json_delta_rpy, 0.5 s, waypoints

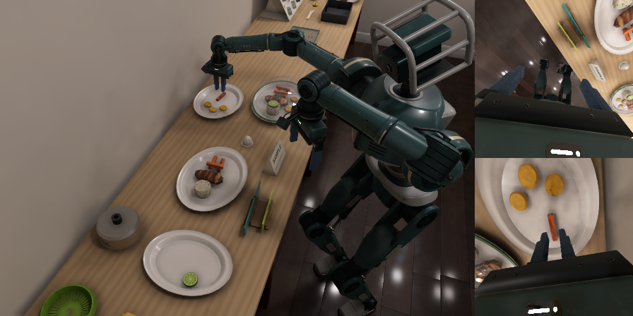R 415 -652 58, 0 -1 -100, 67 -74 0, 22. L 407 88 316, 0 0 -100, 0 -100 0, 110. Base. Camera 839 765 1039, -24 -68 -69, -94 33 0

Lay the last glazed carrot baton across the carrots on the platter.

{"right": {"position": {"x": -2.2, "y": 1.1, "z": -37.9}, "rotation": {"roll": -0.2, "pitch": 0.4, "yaw": -3.8}}, "left": {"position": {"x": -0.1, "y": 0.0, "z": 0.0}}}
